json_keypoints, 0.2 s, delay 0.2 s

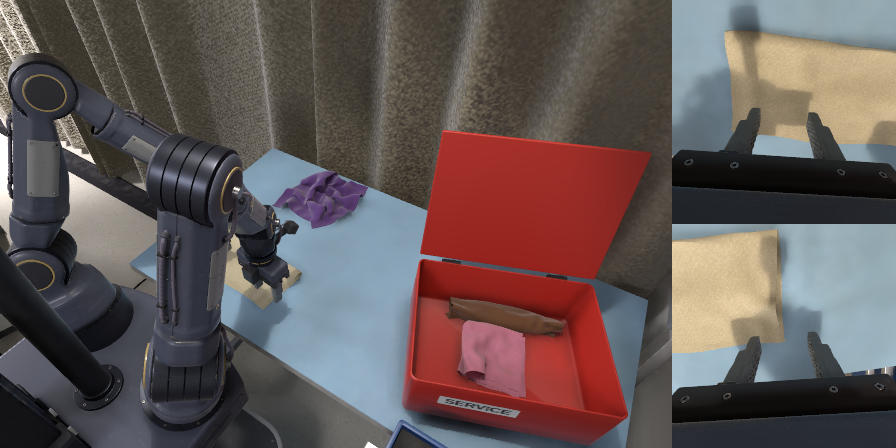R 325 -133 57, 0 0 -100, -10 -99 0, 52. L 377 70 53, 0 0 -100, -10 -100 0, 51. Base. Camera -75 -577 868, 59 38 -72, 54 -84 0
{"right": {"points": [324.6, -133.5, 177.3, 328.5, -97.7, 57.4, 321.2, -168.8, 57.2]}, "left": {"points": [376.4, 70.4, 172.8, 373.5, 34.7, 52.8, 380.6, 105.6, 52.7]}, "base": [0.0, 0.0, 0.000]}

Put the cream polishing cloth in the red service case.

{"right": {"points": [326.6, -163.3, 197.6, 330.6, -125.4, 77.7, 323.2, -200.5, 77.5]}, "left": {"points": [408.4, 20.4, 190.0, 405.1, -17.4, 69.9, 412.6, 58.5, 70.0]}, "base": [-0.1, 0.0, 0.000]}
